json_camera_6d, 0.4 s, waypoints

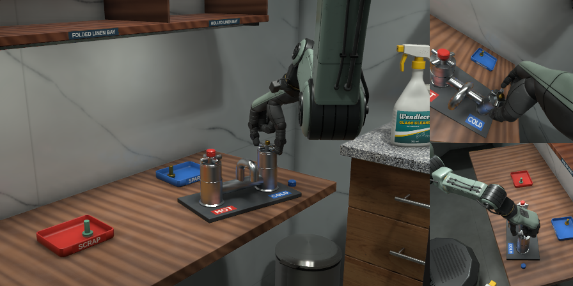R 133 2 1325, 1 96 29, -57 -23 79, 42, tips 20 14 149, 20 98 150, 8 52 89, -13 48 80. Camera 517, -1 -96 -29
{"arm": {"position": [0.133, 0.002, 1.325], "rotation": [-0.822, 0.171, -0.543, -0.569, -0.233, 0.788], "gripper": 0.042, "thumb": [0.020, 0.014, 0.149], "index": [0.020, 0.098, 0.150], "middle": [0.008, 0.052, 0.089], "ring": [-0.013, 0.048, 0.080]}}

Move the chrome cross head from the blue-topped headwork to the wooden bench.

{"arm": {"position": [0.133, 0.001, 1.325], "rotation": [-0.822, 0.171, -0.543, -0.569, -0.233, 0.788], "gripper": 0.034, "thumb": [0.020, 0.018, 0.148], "index": [0.020, 0.091, 0.150], "middle": [0.008, 0.052, 0.089], "ring": [-0.013, 0.049, 0.079]}}
